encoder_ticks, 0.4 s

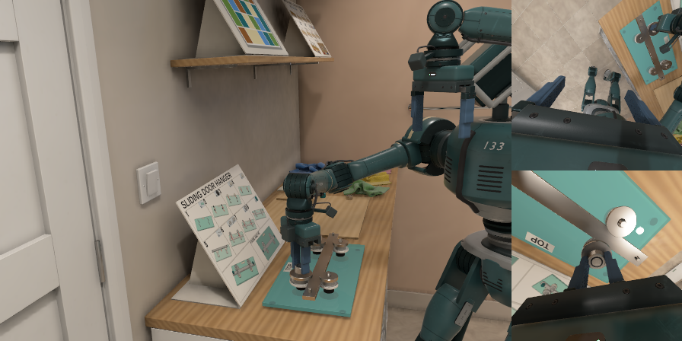R joints 75 14 -64 63 -114 101 37, 578 -98 79, 1 1 -100, -10 100 1, 29. L joints 156 25 -123 83 -35 102 -135, 390 148 434, 0 0 -100, 0 -100 0, 110. Torso joints 382. Base. Camera 1065 803 570, -38 -90 -23, -92 40 -5
2897,2207,1318,2761,751,3197,2472,29,3822,2337,646,2991,1655,3206,517,110,382,0,0,2048

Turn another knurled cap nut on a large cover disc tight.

2873,2196,1371,2758,710,3224,3060,20,3823,2337,646,2992,1655,3206,518,110,382,0,0,2048
